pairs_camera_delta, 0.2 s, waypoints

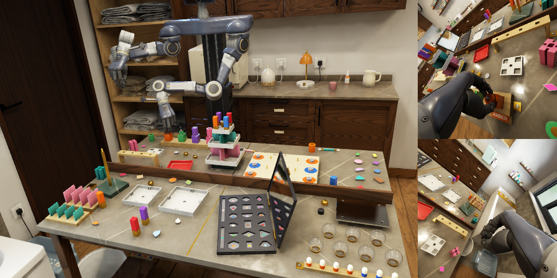R -420 -267 1617, 7 93 36, -35 36 -86, 5, tips 14 36 125, 24 55 126, 6 57 126, -10 42 60, -22 40 55. L -228 -51 1807, 12 90 42, -30 -37 88, 18, tips 15 -29 124, 24 -62 125, 6 -63 125, -10 -40 65, -21 -39 59. Base. Camera 752, -9 -91 -40

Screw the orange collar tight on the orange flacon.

R: position x=+0 y=+0 z=+0 grip=-5 thumb thumb_x=+1 thumb_y=+6 thumb_z=-1 index index_x=-1 index_y=-5 index_z=-1 middle middle_x=+0 middle_y=-1 middle_z=-1 ring ring_x=+0 ring_y=+0 ring_z=-1 little little_x=+1 little_y=+0 little_z=+0 | L: position x=+1 y=+1 z=+0 rotation rx=+1.9 ry=+24.6 rz=+11.0 grip=-16 thumb thumb_x=+2 thumb_y=-16 thumb_z=-5 index index_x=-2 index_y=+8 index_z=-3 middle middle_x=-1 middle_y=+7 middle_z=-3 ring ring_x=+0 ring_y=+0 ring_z=-3 little little_x=+1 little_y=+0 little_z=-3 | base forward=+0 left=+0 turn_left=+0.0
